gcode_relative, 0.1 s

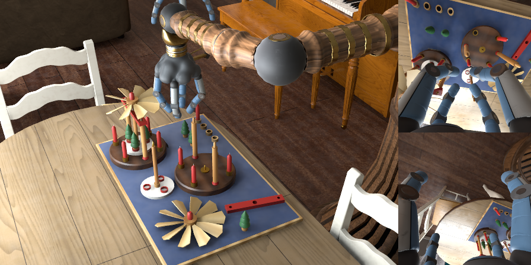R 684 -492 310, 0 0 -100, 0 100 0, 195, tips 0 -110 179, 109 0 179, 0 109 179, -109 0 179. L 722 39 240, 1 0 -100, -98 21 -1, 40, tips 0 29 179, 29 0 179, 0 -30 179, -30 0 179. Camera 733 1381 1055, -4 -83 -56, -100 7 -3

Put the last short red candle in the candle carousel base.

T1 G91 G1 X0.1 Y-0.5 Z-0.3
T2 G91 G1 X-5.4 Y-21.9 Z0.6 A0.0 B-0.1 C-2.3 S39.7
